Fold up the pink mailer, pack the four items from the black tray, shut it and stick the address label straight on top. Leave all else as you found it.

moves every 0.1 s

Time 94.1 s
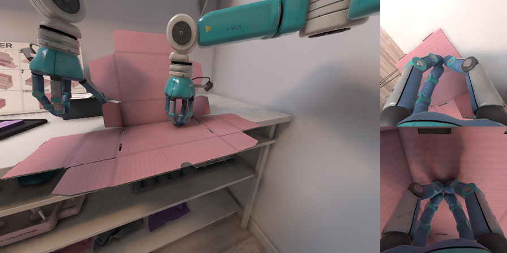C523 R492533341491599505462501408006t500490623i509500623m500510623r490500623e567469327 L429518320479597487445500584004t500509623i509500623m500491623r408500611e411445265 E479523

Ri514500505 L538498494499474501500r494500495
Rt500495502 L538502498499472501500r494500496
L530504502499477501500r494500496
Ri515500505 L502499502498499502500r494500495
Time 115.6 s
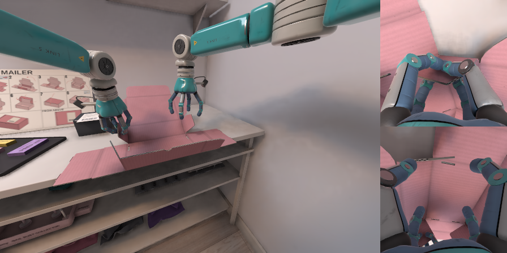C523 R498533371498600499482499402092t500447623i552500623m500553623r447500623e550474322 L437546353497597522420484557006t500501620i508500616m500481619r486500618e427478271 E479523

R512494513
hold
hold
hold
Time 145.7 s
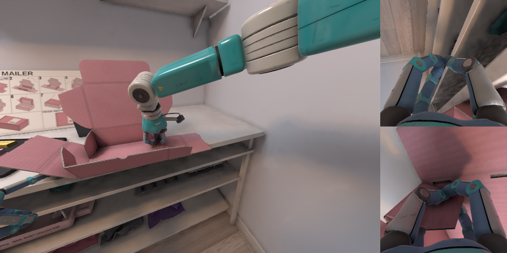C523 R471558358499592539431528433003t500502618i508500616m500519619r484500618e536486316 L408573296511586550402500521004t500509624i509500623m500491623r400500605e368496213 E479523

R501498499
R501496499
hold
hold
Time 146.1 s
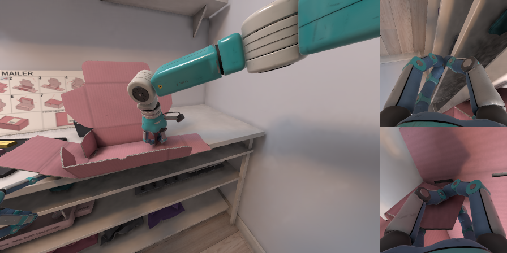C523 R471557358500592539431528433003t500502618i508500616m500519619r484500618e536485316 L408573296511586550402500522004t500509624i509500623m500491623r400500605e368496213 E479523

hold
Rm500508499
Rm500511501
Rm500511501
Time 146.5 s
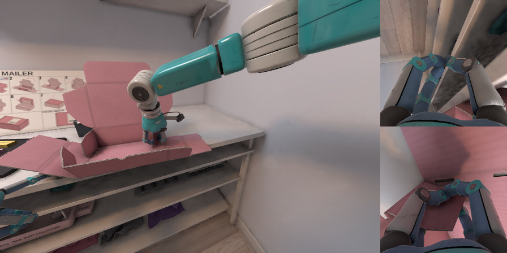C523 R471557358500592539431528433007t500504618i508500616m500524619r484500618e536485316 L408573296511586550402500522004t500509624i509500623m500491623r400500605e368496213 E479523

Rm500513502
Rt500513490m500514502
Rt500513489m500515501
Rm500514500
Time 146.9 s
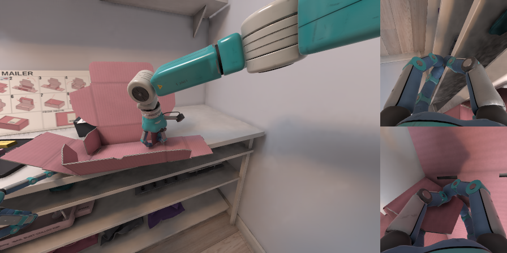C523 R471557358500592539431528433019t500506617i508500616m500539621r484500618e536485316 L408573296511586550402500521004t500509624i509500623m500491623r401500605e368496213 E479523

hold
Ri488500492m500511498
Rt500507493i488500492m500510497
Rt501500500i488500492m500510497r511501494
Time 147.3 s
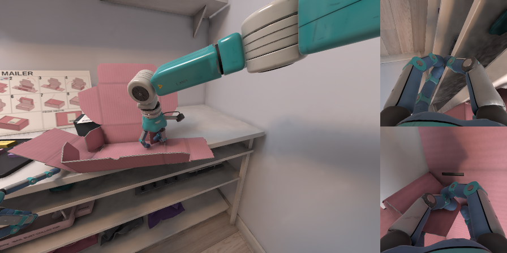C523 R471557358500592538431528433018t500516607i503500614m500548619r487500617e536485316 L408573296511586550402500521004t500509624i509500623m500491623r401500606e368496213 E479523

Rt501497504i489500492m500512497r508502495
Rt501495506i489500492m500513498r507503496
Rt501495506i488500491m500512499r507503496
R501502500
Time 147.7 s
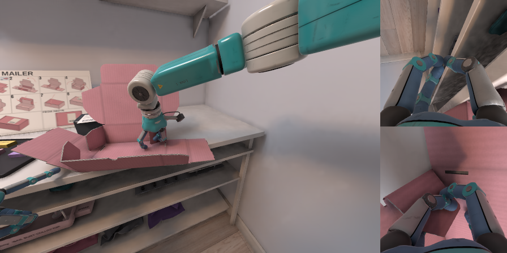C523 R471557358500592538431527433028t500516608i502500614m500557616r487500617e537485316 L408573296511586550402500522004t500509624i509500623m500491623r401500605e368496213 E479523

R501504500m500495503
R501505499i488500490m500491504
R501506500m500492504
hold
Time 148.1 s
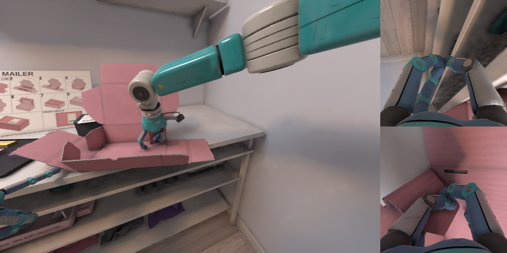C523 R471557358498593538431526433027t500516609i502500614m500556617r487500617e537486317 L408573296511586550402500522004t500509624i509500623m500491623r401500605e367496213 E479523

R502507501m500492504
Ri488500490
hold
hold
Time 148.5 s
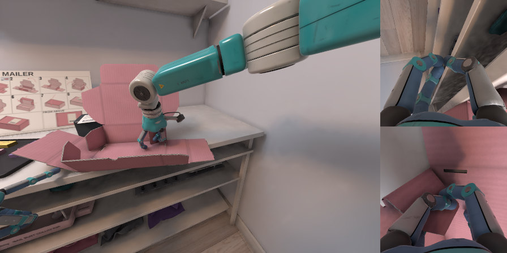C523 R471557358497593537430525433026t500516609i501500614m500555618r487500617e537486317 L408573296511586550402500521004t500509624i509500623m500491623r401500605e367496213 E479523

L500489487498502501500
L498476475495504502500
L489464477492508503500
L481458485489511504500
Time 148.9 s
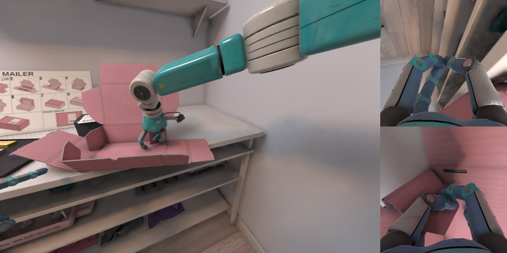C523 R471557358497593537430525433026t500516609i501500613m500555619r487500617e537486317 L406564288512589544404499528004t500509624i509500623m500491623r401500605e364487209 E479523

L476454489488512504500e495454496
L477457490488511504500
L486472494493507502500
L495490498
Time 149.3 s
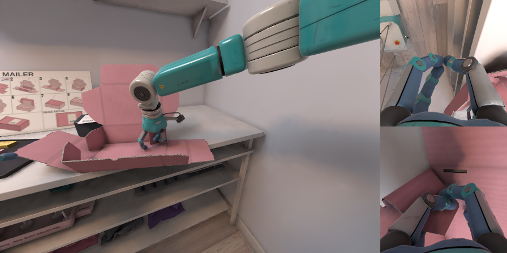C523 R471557358497593537430524433026t500516609i501500613m500555619r487500617e537486317 L398548283512595529409499541004t500509624i509500623m500491623r401500605e363472206 E479523

L499499500499500500500
hold
hold
L500486508498503503500t500509500i510500500m500489500r525500516
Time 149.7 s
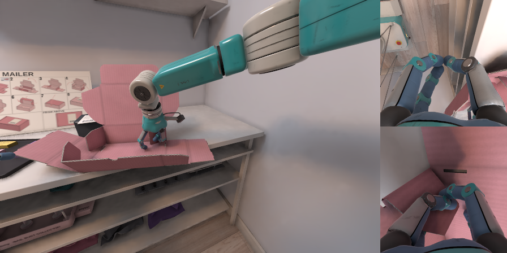C523 R471557358497593537430524433026t500516609i501500613m500555619r487500617e537486317 L398548283512595528409500541004t500509624i509500623m500491623r401500605e363472206 E479523

L501473517498506505500t500523500i522500500m500477500r567500518
L509471530500507506500t500526500i529500500m500470500r554500514
L516478539503505506500t500526499i527500500m500473500r529500501
L521480545504504507500
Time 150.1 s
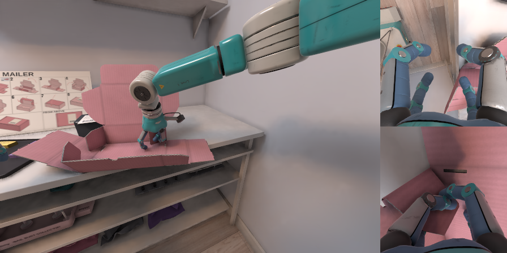C523 R471557358497593537430525433026t500516609i501500613m500555619r487500617e537486317 L401538294507596527413492549058t500536624i535500624m500464624r457500624e365470217 E479523

L522480546504504507500r499500499e517496542
L522480545505504507500e520494541
L521480544505504507500m500498500
L521481545505504506500
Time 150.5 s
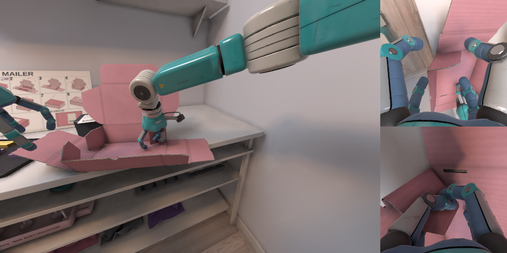C523 R471557358497593537430524432026t500516609i501500613m500555619r487500617e537486317 L410529313499594533418480553075t500544623i544500623m500456623r456500623e373468235 E479523

L520484546504505506500
L515498547501507504500
L509512547497509501500
L506519546495509500500
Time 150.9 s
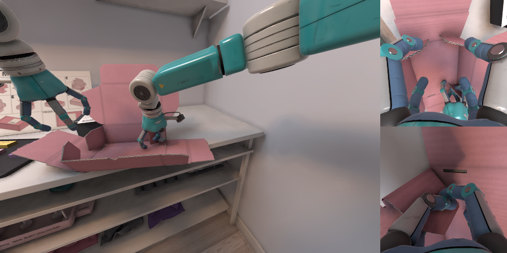C523 R471557358497593537430524433026t500516609i501500613m500555619r487500617e537486317 L416527333497594534424476561076t500544623i544500623m500456623r456500623e386470251 E479523

L506519544495508500500
L504513530497506500500
L501505513
hold
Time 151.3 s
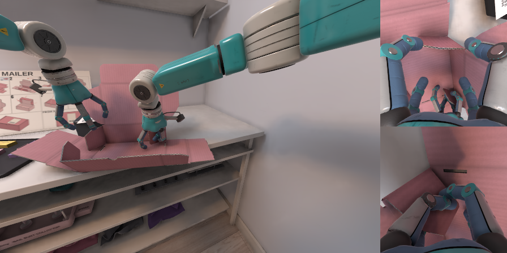C523 R471557358497593537430524432026t500516609i501500613m500555619r487500617e537486317 L418533346500596529430480569076t500544623i544500623m500456623r456500623e399475261 E479523

R502506501 L500499500
L500500500
R502507501 L498508500500501500500
L497520500500502500500
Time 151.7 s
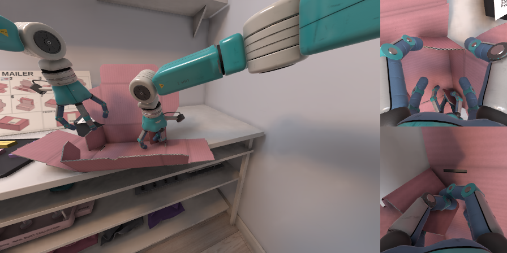C523 R471557358497593537430525433026t500516609i501500613m500555619r487500617e537486317 L418534346500596529430479569076t500544623i544500623m500456623r456500623e399476261 E479523

L497525500500502500500
L498522500500502500500
L499518500
L500516500
